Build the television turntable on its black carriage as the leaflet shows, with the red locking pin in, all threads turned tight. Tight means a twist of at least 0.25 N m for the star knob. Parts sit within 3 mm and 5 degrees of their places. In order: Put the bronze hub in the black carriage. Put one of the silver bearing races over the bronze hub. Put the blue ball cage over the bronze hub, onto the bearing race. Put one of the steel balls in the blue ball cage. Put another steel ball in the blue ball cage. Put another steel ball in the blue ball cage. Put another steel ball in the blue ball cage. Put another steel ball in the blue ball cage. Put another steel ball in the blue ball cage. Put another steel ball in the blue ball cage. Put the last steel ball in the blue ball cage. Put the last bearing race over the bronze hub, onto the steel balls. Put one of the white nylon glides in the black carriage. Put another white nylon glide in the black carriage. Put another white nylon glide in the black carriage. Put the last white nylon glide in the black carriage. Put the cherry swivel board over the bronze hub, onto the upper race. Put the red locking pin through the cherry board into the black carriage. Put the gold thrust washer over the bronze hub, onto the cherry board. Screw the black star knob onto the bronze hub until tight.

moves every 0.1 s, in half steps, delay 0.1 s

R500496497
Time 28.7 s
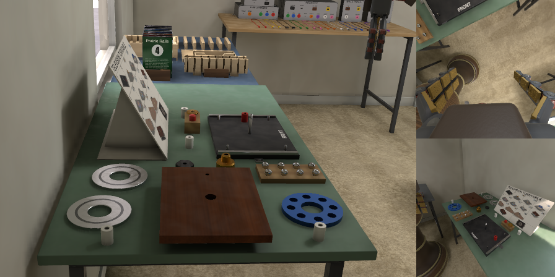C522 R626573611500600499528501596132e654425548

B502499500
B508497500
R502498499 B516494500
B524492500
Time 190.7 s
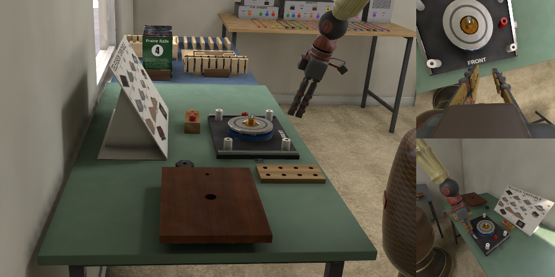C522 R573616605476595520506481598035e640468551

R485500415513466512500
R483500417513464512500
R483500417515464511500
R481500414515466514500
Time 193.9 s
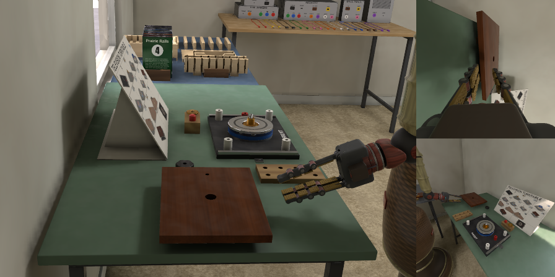C522 R549622489408537494463407497035e624493500

hold
hold
hold
R503498503
hold
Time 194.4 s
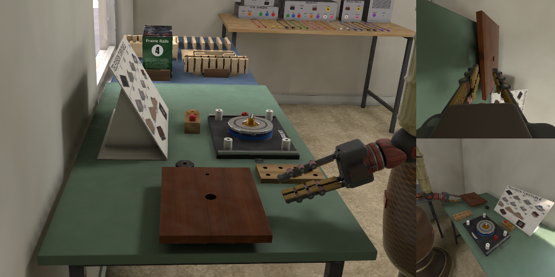C522 R549622489407537494463407497035e623493499

hold
R503496503
hold
hold
R482512497498500510500
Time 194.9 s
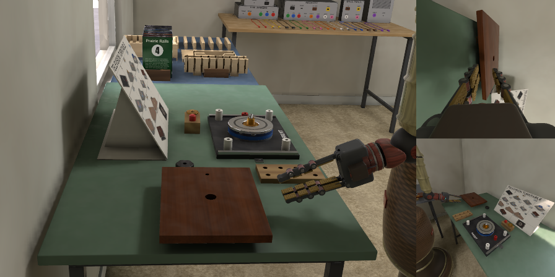C522 R550623490408537494463407497035e623493500

R461528497499500517500
R448534498500500518500
R446526496499498514500
R449518496
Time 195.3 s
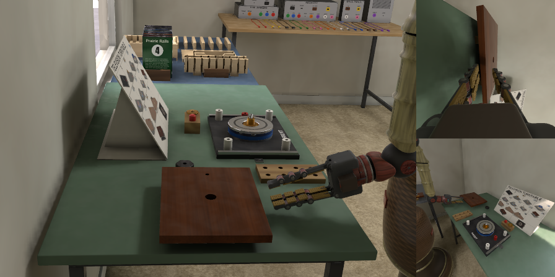C522 R542627489405529494471404498035e615504497

R453512498500500503500
R459506498
R469504498
R484502500
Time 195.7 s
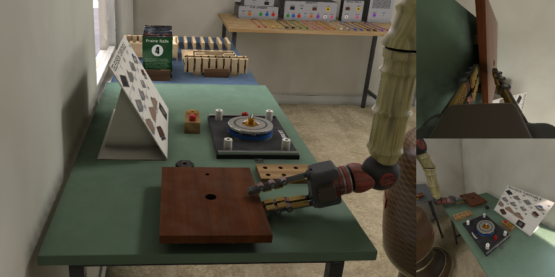C522 R532631488404525493475403498035e608510498

hold
hold
R503496500500500500465
hold
